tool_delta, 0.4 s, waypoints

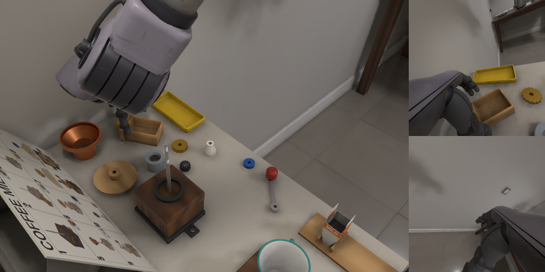R 650 285 955, 0 100 0, -13 0 99, 96, tips 15 -12 123, 26 105 124, 5 106 125, -16 106 122, -40 102 103. L -163 637 702, 17 98 -4, -24 1 -97, 72, tips 15 -3 124, 24 -90 125, 5 -90 125, -11 -40 66, -27 -38 59. Base. Camera 1455, 1 70 71, 100 -2 0

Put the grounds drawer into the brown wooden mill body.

R500500500 L500501506498500500495t500496500i500504500m500503500r500500500l500500500
